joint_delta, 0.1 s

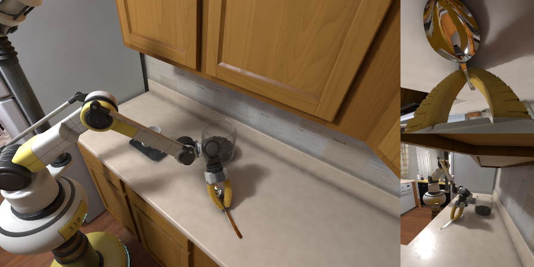R joints -27 59 130 -36 83 81, 740 188 14, 37 -46 -81, 79 62 1, 5. Torso joints 170. Camera 758 -355 859, -18 75 -64, 97 25 2

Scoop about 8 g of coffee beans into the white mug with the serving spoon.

R490529463497592619495
